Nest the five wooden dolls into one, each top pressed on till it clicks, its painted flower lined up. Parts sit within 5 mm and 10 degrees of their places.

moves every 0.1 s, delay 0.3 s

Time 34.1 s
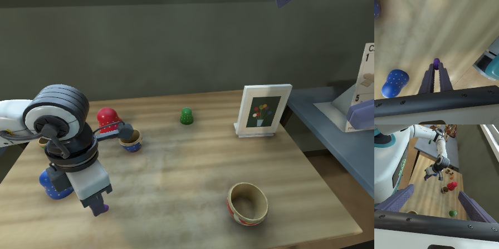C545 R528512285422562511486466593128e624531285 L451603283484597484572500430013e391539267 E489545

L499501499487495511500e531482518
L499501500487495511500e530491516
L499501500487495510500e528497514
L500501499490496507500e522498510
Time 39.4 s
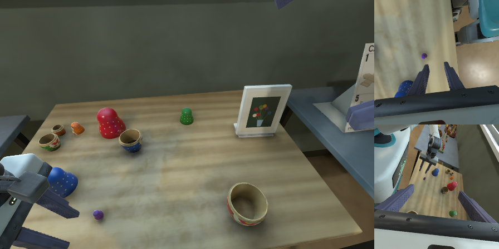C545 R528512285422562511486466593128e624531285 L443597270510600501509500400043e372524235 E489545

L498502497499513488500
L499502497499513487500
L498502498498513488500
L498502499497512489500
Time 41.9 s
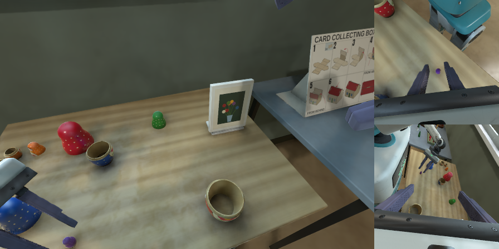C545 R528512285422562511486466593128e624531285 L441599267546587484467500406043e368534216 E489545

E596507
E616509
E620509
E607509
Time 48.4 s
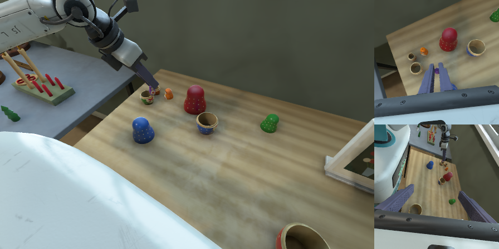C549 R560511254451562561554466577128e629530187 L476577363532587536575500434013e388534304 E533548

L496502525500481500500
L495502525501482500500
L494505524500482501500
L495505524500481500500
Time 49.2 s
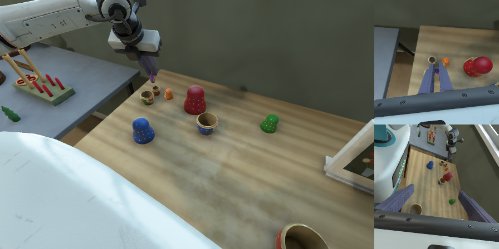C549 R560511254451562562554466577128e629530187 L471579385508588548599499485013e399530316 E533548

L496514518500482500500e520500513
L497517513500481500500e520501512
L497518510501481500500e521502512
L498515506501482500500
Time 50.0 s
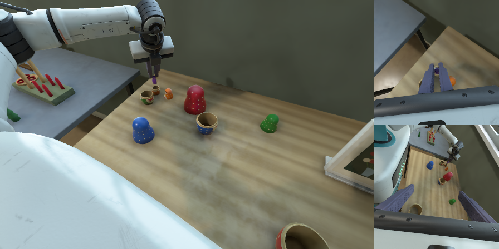C549 R560511254451562561554466577128e629530187 L468591398481587545592499540013e416529328 E533548

L500501499500499500500
hold
L500500500
L500501500
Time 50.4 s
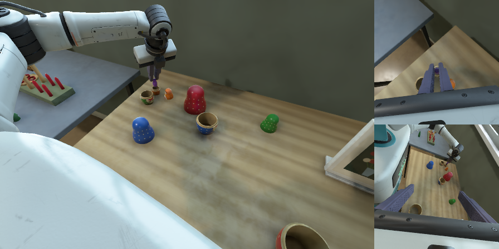C549 R560511254451562561554466577128e629530187 L468594398476587542587500550013e420530329 E533548

L500506500
L500511501500501500500
L500514501
L500515500
L500513500
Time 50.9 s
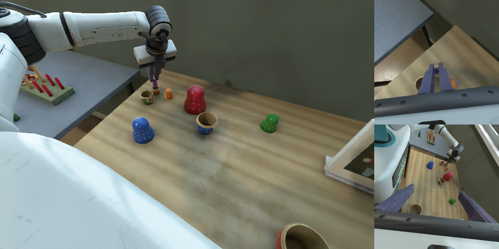C549 R560511254451562561554466577128e629530187 L468595398476587542587499550013e420530330 E533548

L500510500
hold
L500501500
hold
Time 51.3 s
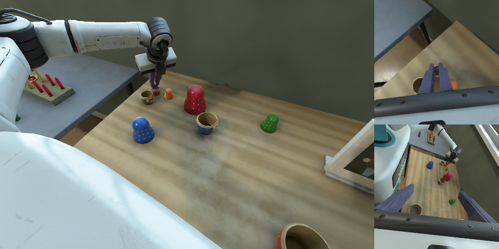C549 R560511254451562561554466577128e629530187 L468601398476587542587500549013e420533330 E533548

hold
L500500500500500500526
hold
hold
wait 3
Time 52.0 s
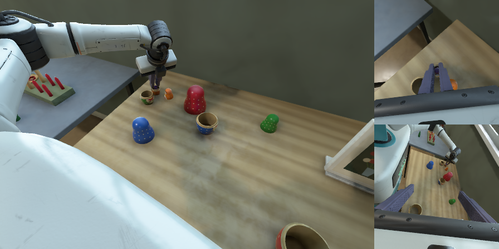C549 R560511254451562561554466577128e629530187 L468603398477587542587499549013e420533330 E533548

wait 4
L500496500500501500513
L501492500500504500500
L501491500500509501500
L502493500501514501500
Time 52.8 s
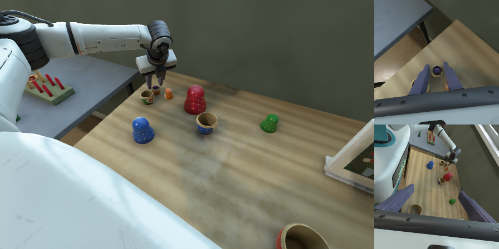C549 R560511254451562561554466577128e629530187 L468603398477587542587499549039e420533330 E533548

L503495500501517500500
L504495499501518500500
L504494499501518500500
L505494498501519500500
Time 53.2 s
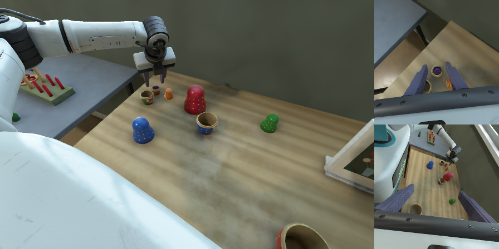C549 R560511254451562561554466577128e629530187 L468599398481587546593500538052e417532328 E533548

L506495498501519500500
L507495497501519500500
L508495497501519500500
L509496496501518500500
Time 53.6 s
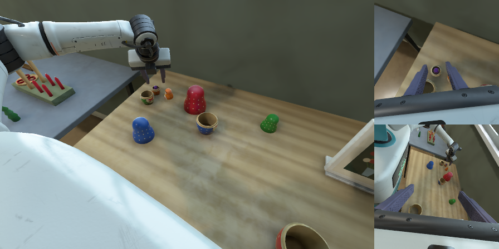C549 R560511254451562561554466577128e629530187 L470597397495586550599500510052e410532324 E533548

L509497496501518499500
L510497496500519499500e492497493
L509497496500519500500
L510497496501519500500
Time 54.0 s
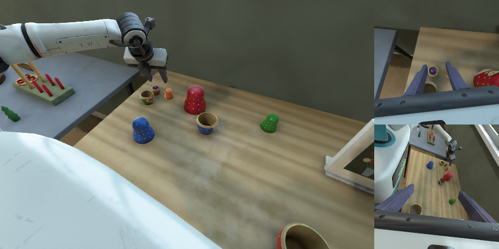C549 R560511254451562561554466577128e629530187 L474595396509585551598500482052e404533321 E533548

L509499496501519499500
L508499496501519499500
L507499496501518499500
L507500496501518499500
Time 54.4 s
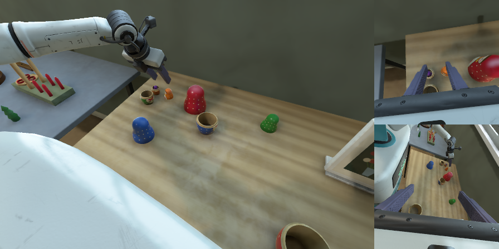C549 R560511254451562561554466577128e629530187 L478593394524585547589500454052e401532318 E533548

L507500496501519499500
L507501496501519499500
L506502497500519500500
L505502497500519500500
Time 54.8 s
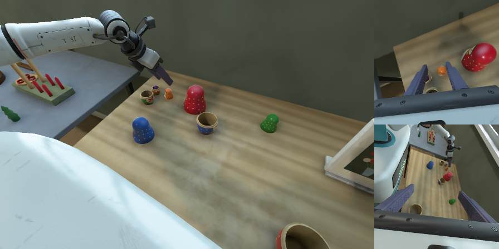C549 R560511254451562561554466577128e629530187 L481593392538584540573500432052e399533316 E533548

L504503497501519499500
L503503498501519499500
L502503498500519499500
L501503498500518499500
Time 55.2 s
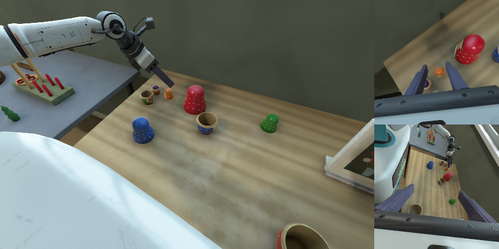C549 R560511254451562561554466577128e629530187 L484594391548583528550500414052e400534317 E533548

L500503499501513499500
L501502499501509499500
hold
hold
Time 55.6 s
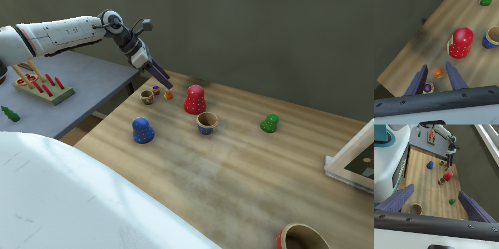C549 R560511254451562561554466577128e629530187 L485595390555582514525499403052e403535320 E533548

hold
L499510500500500501500
L499519500
L500520500
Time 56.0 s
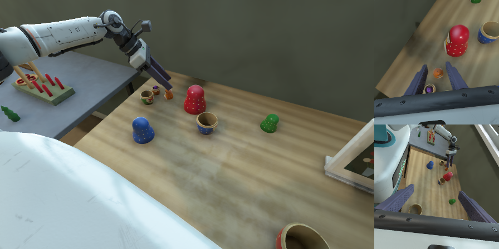C549 R560511254451562561554466577128e629530187 L485596390557581510517500401052e405536321 E533548

L500516500
L500509500
hold
hold
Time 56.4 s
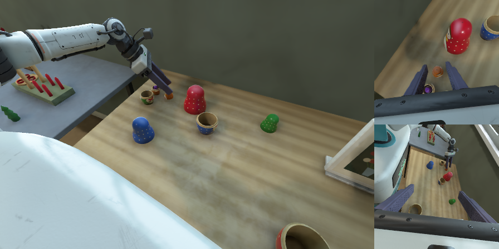C549 R560511254451562561554466577128e629530187 L485602390556582509516500401052e405537321 E533548

L500499500500500500460
hold
hold
hold
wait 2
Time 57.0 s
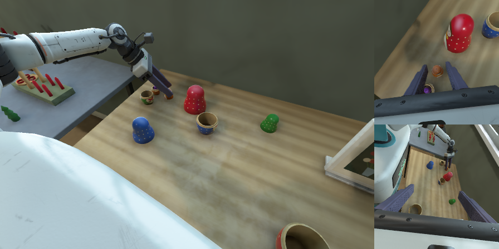C549 R560511254451562561554466577128e629530187 L485604390557582510516500401052e406538321 E533548

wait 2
L500497500500499500500e499495500
L499493500500497500500
L499493500500491500500
L500496501500486500500
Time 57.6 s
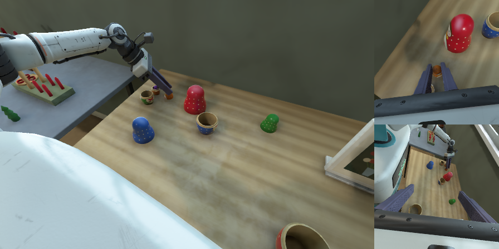C549 R560511254451562561554466577128e629530187 L485604390557582510517500401025e405538321 E533548

L500496501500484500500
L500495501500482500500
L499495501500481500500
L499495501500482500500
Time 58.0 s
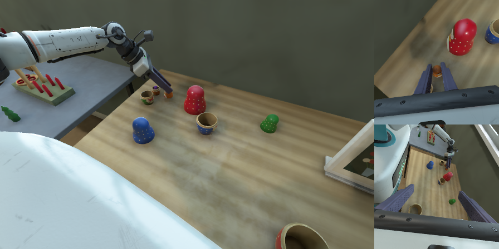C549 R560511254451562561554466577128e629530187 L485602390555582517529500404025e403536319 E533548

L498495502500482500500
L498494502500481500500
L498494502500481500500
L498494501499481500500
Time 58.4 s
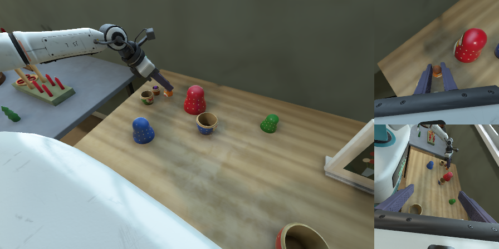C549 R560511254451562561554466577128e629530187 L484599391548582531554501416025e399535317 E533548

L498494501499482500500
L497493502500482500500
L496493502500481500500
L496494502500481500500
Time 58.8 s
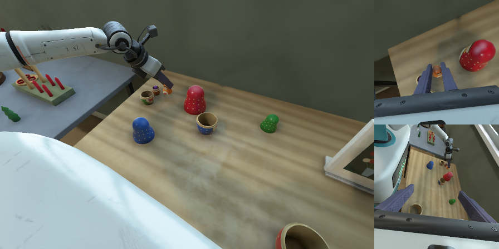C549 R560511254451562561554466577128e629530187 L483597391538582543575500434025e399534316 E533548

L495494502500481500500
L494495502500481500500e510495507
L494495503500482500500e511494508
L494495503500482500500e512494508
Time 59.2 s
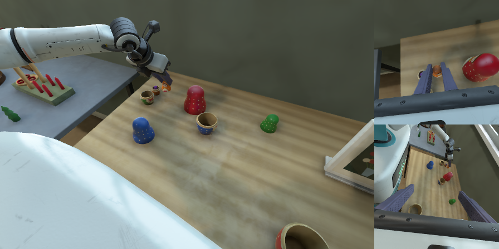C549 R560511254451562561554466577128e629530187 L482594392522582553592500460025e402534319 E533548

L493496503500481500500
L493497503500481500500
L493497503500482500500
L492498502500482500500
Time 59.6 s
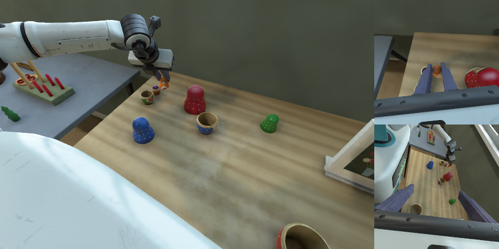C549 R560511254451562561554466577128e629530187 L479591393509582557599500484025e406531322 E533548

L492498502500481500500
L492499503500481501500
L493499503500482501500
L494499502500482500500
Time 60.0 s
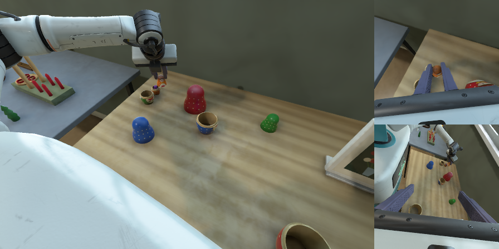C549 R560511254451562561554466577128e629530188 L476590394493582557599500512025e412530325 E533548

L494499501500482500500
L494500501500482500500
L494501502500482500500
L494500502500482500500
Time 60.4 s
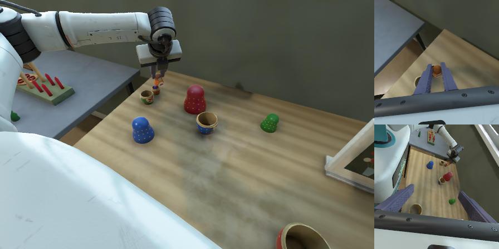C549 R560511254451562561554466577128e629530188 L473589396477582553592500540025e420529329 E533548

L494500501501482500500
L495501500501482500500
L496502501500482501500
L496502501500482501500
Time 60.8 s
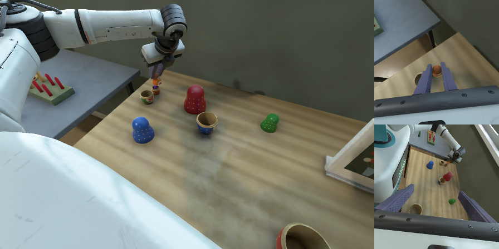C549 R560511254451562561554466577128e629530188 L470589396464582544577500563025e428529332 E533548

L497502500500482500500
L497502500500482500500e522500503
L498502500500482500500
L499502499501482500500
